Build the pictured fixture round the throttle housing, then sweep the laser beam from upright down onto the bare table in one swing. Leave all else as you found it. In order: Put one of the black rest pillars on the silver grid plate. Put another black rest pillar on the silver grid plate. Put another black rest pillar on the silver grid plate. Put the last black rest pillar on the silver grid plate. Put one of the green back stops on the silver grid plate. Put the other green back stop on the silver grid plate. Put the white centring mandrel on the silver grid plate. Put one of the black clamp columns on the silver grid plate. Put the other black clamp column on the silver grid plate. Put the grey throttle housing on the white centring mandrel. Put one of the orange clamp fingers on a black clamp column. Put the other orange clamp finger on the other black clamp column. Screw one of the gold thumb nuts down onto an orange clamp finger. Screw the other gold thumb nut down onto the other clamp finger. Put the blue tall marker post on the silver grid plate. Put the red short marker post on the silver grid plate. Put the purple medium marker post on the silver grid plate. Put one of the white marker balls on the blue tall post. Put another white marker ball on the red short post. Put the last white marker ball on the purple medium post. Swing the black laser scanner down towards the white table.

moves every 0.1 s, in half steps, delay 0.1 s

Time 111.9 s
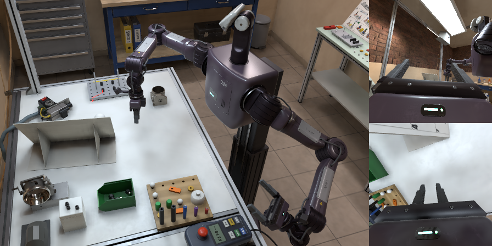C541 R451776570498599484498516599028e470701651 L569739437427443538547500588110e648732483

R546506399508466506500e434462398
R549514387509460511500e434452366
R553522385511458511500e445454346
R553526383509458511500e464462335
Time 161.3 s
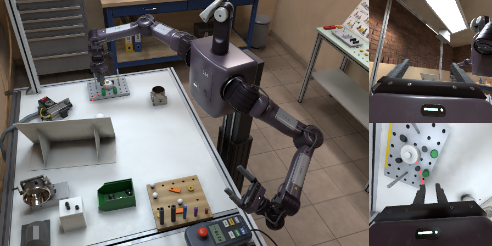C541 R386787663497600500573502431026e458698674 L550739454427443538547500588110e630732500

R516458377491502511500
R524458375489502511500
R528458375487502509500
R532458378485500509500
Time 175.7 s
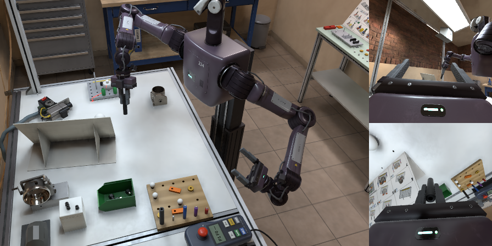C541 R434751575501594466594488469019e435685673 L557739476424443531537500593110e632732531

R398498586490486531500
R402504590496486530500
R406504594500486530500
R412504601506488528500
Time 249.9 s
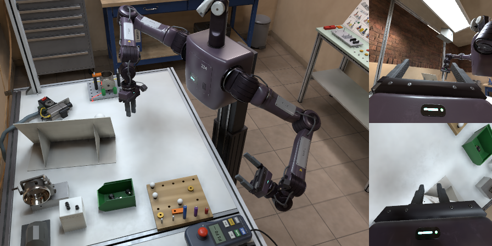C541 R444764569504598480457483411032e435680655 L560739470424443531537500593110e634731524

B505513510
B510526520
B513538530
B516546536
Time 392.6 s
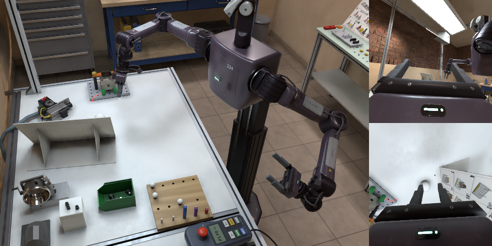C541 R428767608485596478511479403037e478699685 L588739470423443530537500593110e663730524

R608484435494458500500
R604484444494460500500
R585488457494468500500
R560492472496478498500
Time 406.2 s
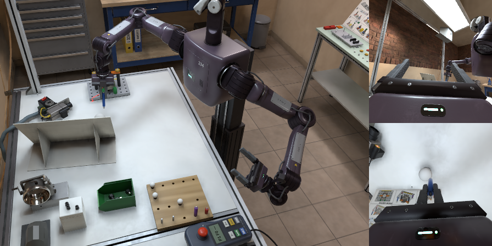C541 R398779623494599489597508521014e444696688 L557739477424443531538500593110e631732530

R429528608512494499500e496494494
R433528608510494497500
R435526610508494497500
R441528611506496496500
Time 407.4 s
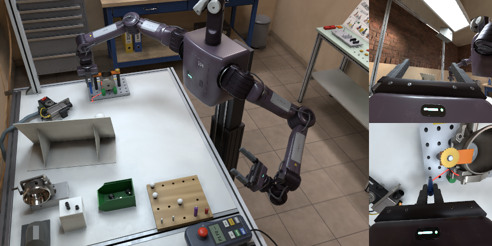C541 R369796671500600500595500530014e438699680 L557739477424443531538500593110e631732531

hold
hold
hold
hold
R502498500
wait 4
R504498496
hold
hold
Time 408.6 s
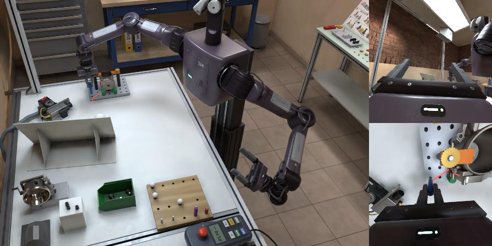C541 R369797670500600500595500530014e438700680 L557739477424443531538500593110e631732531

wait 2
R502500502
R502504502
R502506502
R502508502
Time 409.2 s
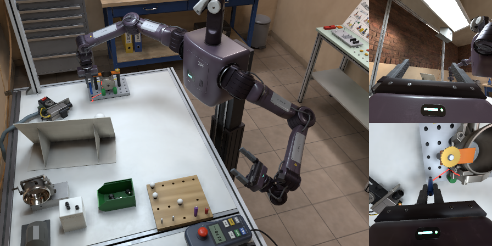C541 R369797671500600500595500530014e438700680 L557739477424443531538500593110e631732531

R502508500
R504508500
R504508500
R502510500
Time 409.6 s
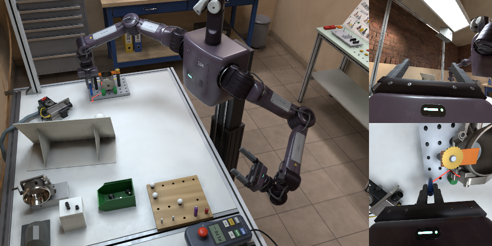C541 R369799671500600500595500530014e437701679 L557739477424443531538500593110e631732531

R502508498
R502508498
R504508498
R504506500
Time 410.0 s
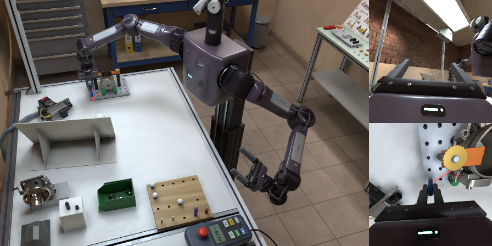C541 R369802671500600500595500530014e437702679 L557739477424443531538500593110e631732531

R502498500
hold
hold
hold
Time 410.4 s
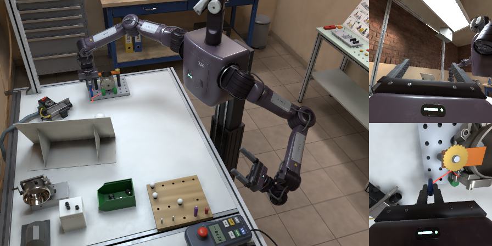C541 R369802671500600500595500530014e437702678 L557739477424443531538500593110e631732530

hold
hold
R502498500500500500511
hold
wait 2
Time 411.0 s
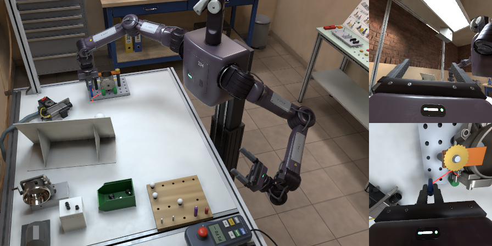C541 R369802671500600500595500530014e437702678 L557739477424443531538500593110e631732531

R504498500
hold
hold
hold
R502480500
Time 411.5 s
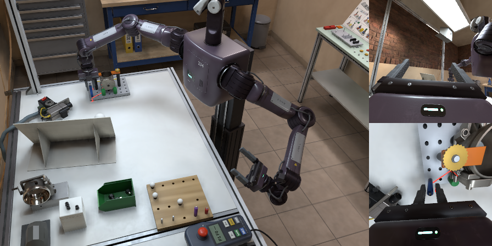C541 R369802671500600500595500530025e437702679 L557739477424443531538500593110e631732531

R502458500
R504444498
R508440493
R525448455498502504500
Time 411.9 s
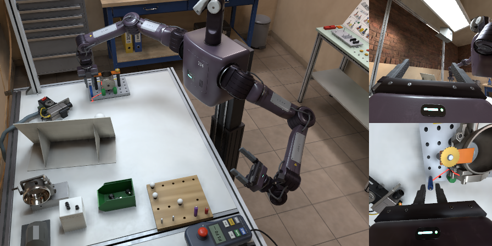C541 R369795670500600500595500530025e438699681 L557739477424443531538500593110e631732531

R545458417496504506500
R559466393494506508500
R563470386492506507500
R567472384492506505500
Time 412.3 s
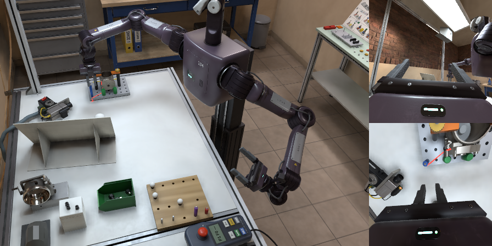C541 R379784652495600497596506527025e446699690 L557739477424443531538500593110e631732531

R569472386490506505500
R573472388488506503500
R579472391486506499500e497488492
R583472393484504497500
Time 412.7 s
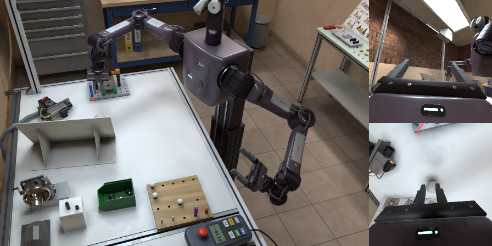C541 R394778627490599489597512522025e446698690 L557739477424443531538500593110e631732530

R585472393484504495500
R589474395486506493500
R591474397489506491500
R594474402491504489500e465474448
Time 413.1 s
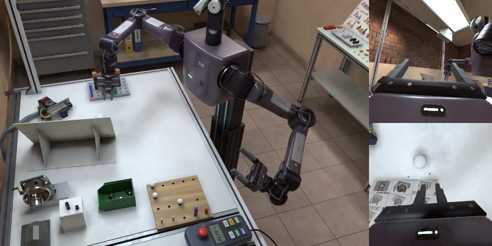C541 R411773606492598481598512517025e443696687 L557739477424443531538500593110e631732530

R594472406495504488500e460468435
R594472412499504488500e459466425
R587476419501504488500e463468420
R566482440501504490500e474476434
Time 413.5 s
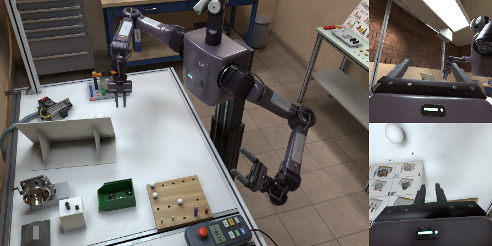C541 R434766583500597478599503513025e433688670 L557739477424443531538500593110e631732530

R546488463500502494500
R523494485500500496500
R506498500
hold
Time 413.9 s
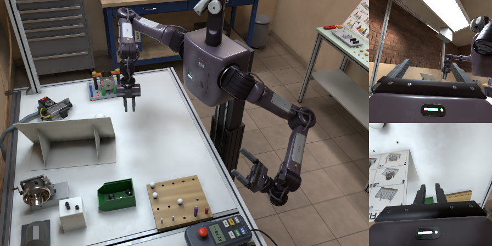C541 R442764576503598479599499512025e431686663 L557739476424443531538500593110e631732531

hold
hold
hold
hold
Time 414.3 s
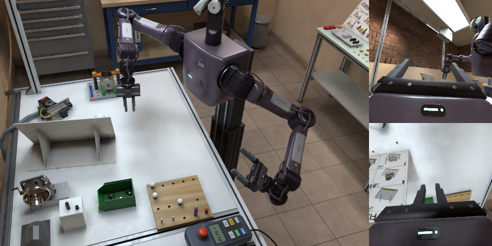C541 R442764576503598479599499512025e431686663 L557739477424443531538500593110e631732531

R500500504
hold
hold
hold
hold
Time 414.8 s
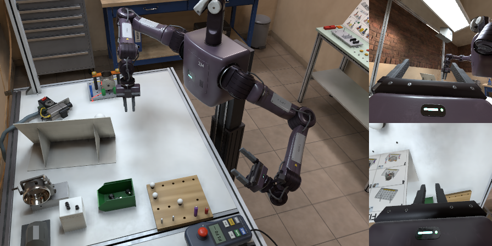C541 R441764576503598479599499512025e431686664 L557739477424443531538500593110e631732531

B501506506
B502518517
B503530528
B503540537
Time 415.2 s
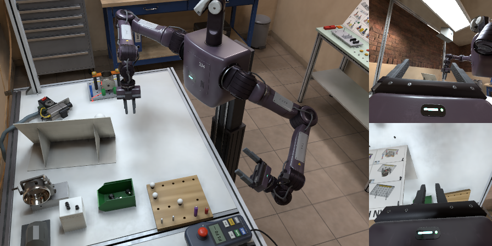C541 R445764567505597478599499516025e432686652 L565738473422444528533500594110e638732528

B504548545
B504552549
B504553550
B504550548
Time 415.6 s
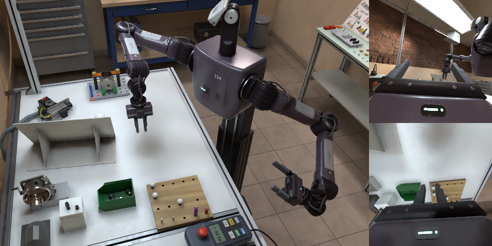C541 R465764531507598480595499530025e438686616 L597739456419443516519500598110e660732524

B504544542
B503536535
B502526525
B501514513
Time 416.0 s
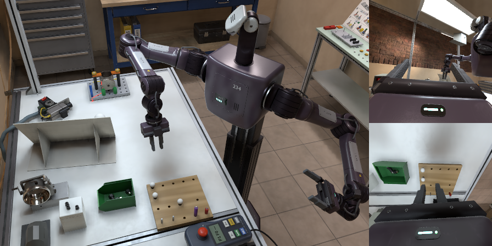C541 R482764509509598481591499541025e445686591 L622739448418443507508500600110e676732523

hold
R494500508
hold
hold
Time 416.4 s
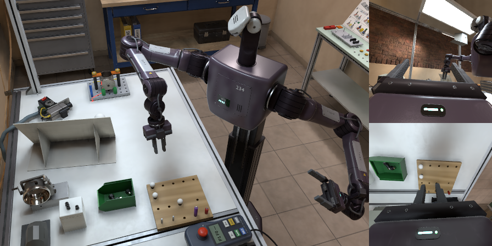C541 R481764509510598480591499541025e446686589 L621738449418443507508500600110e677732523

hold
hold
hold
hold
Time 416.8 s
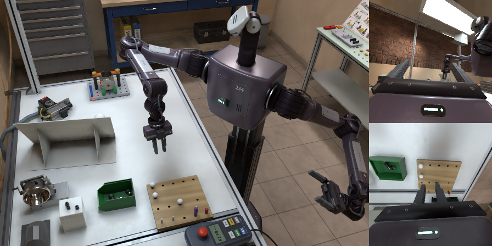C541 R482764508510598481591499541025e446686589 L623739448418443506508500600110e677732522

hold
hold
R515508491502500500504
R534520476506502502500
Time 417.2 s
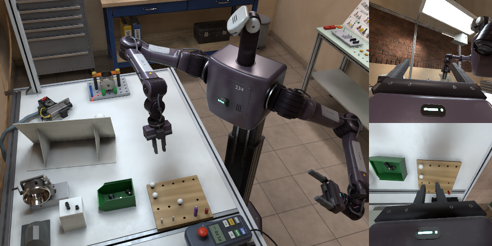C541 R482764508510598481591499541025e446686589 L622739448418443506508500600110e677732522

R555534459510504505500
R572546444514506505500
R582554437514506505500e539504350
R586556435514506507500
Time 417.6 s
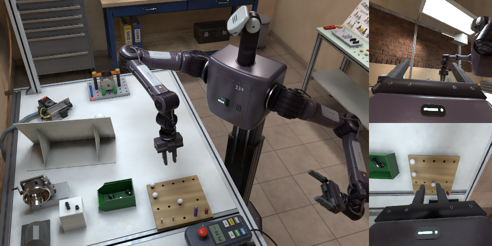C541 R498775496506599490593498537029e451686559 L622739448418443506508500600110e677732522

R588556435512506507500
R588554435508504504500
R588554435506504502500e585534395
R586554435504506502500e592534408
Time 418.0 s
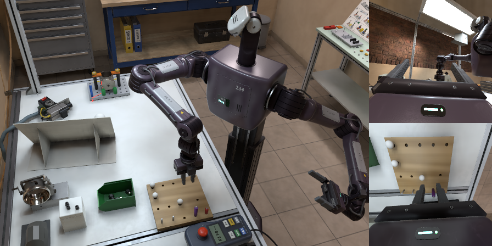C541 R515786483502600498594499534029e463691537 L622739448418443506508500600110e677732522

R578548439502506502500e589532425
R565542450500504502500
R544532467
R523524483
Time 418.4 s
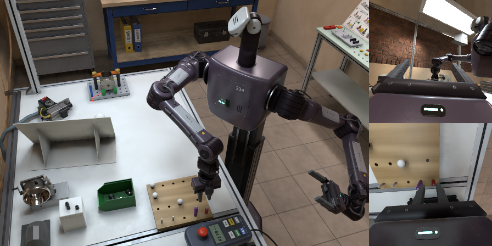C541 R531796470500600500595500531029e482698521 L623739448418443506508500600110e677733523

R508522495
R502520500500500500500
R500512502
hold
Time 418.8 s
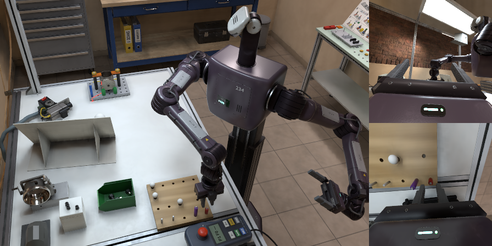C541 R533801468500600500595500530029e487702518 L622739448418443506508500600110e677733523

hold
R500498504
hold
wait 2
R500520502
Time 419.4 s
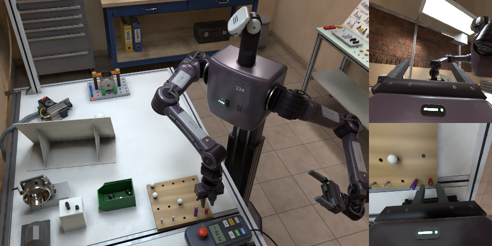C541 R533801468500600500595500531029e487702518 L622739448418443506508500600110e677733523

R500540502500502500500
R500546504
R500540502
R500524504
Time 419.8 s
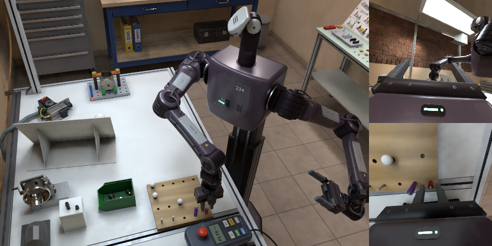C541 R533808468500600500595500530029e488707518 L622739448418443506508500600110e677733523

R500506504
hold
R500498502498500500477
hold
